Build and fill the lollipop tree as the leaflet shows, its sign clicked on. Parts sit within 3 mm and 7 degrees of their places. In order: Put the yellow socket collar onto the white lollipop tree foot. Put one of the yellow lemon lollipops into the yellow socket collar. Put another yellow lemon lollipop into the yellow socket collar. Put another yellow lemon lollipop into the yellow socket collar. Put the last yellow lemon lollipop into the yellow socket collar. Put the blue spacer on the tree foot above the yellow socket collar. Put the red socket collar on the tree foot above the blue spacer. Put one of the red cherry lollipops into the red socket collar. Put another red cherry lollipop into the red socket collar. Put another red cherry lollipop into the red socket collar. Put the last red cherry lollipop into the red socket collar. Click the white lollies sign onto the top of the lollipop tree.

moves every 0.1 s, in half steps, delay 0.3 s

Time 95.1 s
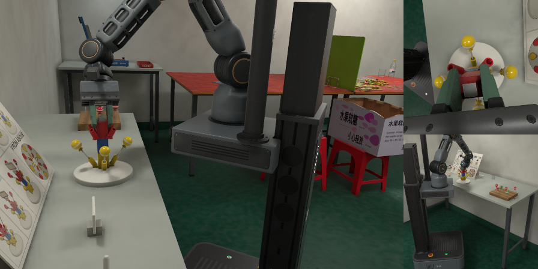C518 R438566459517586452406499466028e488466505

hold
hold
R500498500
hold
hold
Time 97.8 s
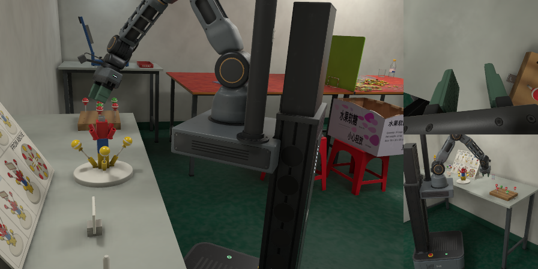C518 R409566541462587470440501580040e487467536

R474524575502530498500
R485526546502518500500
R494524520502508500500
R498516504
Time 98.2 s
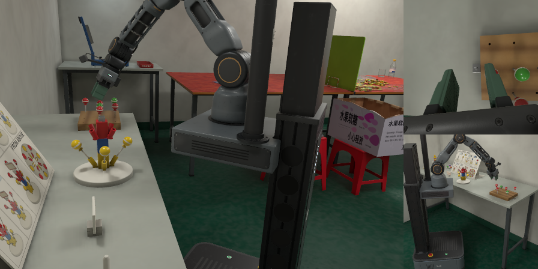C518 R401570566455588485469501595040e482473544

hold
hold
hold
R498512500
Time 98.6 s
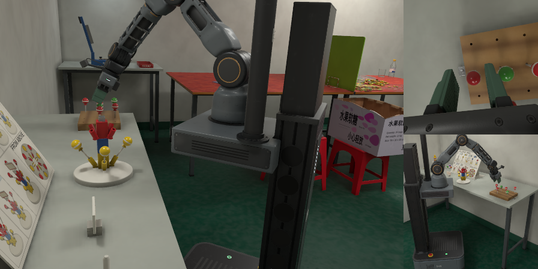C518 R400574568455588487473500596040e481475545

R498524498
R496540498
R494548498
R496542500
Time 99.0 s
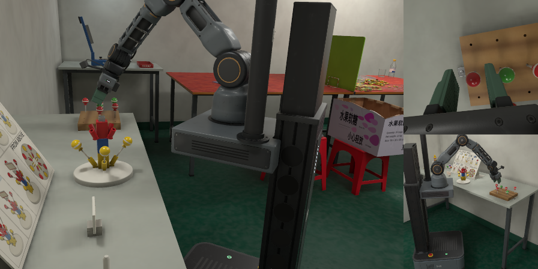C518 R400577568455588487472500596040e479476545

R498530500
R500514500
hold
hold
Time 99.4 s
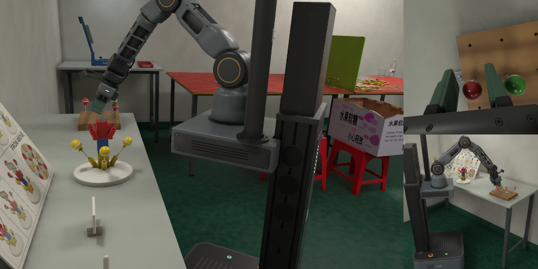C518 R399585568455588487472500596040e475481547

R502500500500500500483
hold
R500500500
hold
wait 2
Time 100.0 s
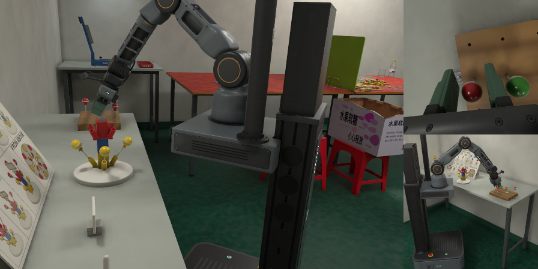C518 R399585568455588487473500596038e475481547

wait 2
R500488500
R500476500
R500458498
R502446492
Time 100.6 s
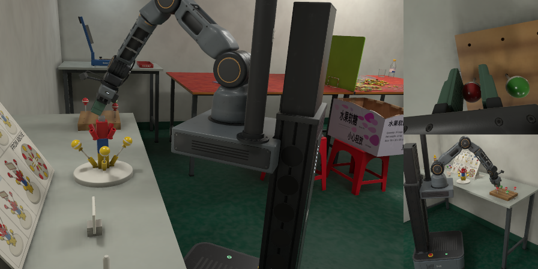C518 R399585568455588487472500596025e475480547

R507444464500494496500
R514452430502488492500
R520460398504484488500
R523466382504482486500
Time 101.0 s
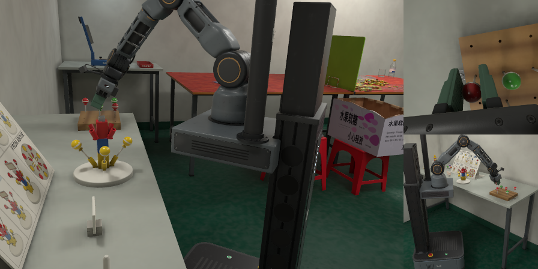C518 R400576566455588487472500596025e480475544

R525468377506478486500
R525470379506478486500
R525468379506476486500
R525468375506476486500
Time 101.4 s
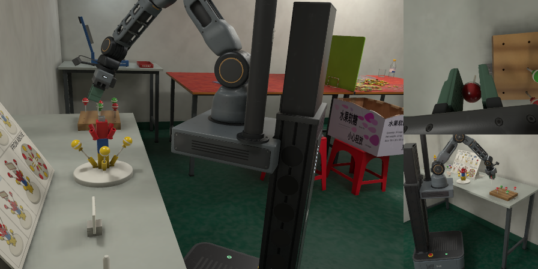C518 R405567541466593485459499591025e486467532

R525468377506474486500
R525468377508474486500
R523468376508474486500
R523470378508474488500
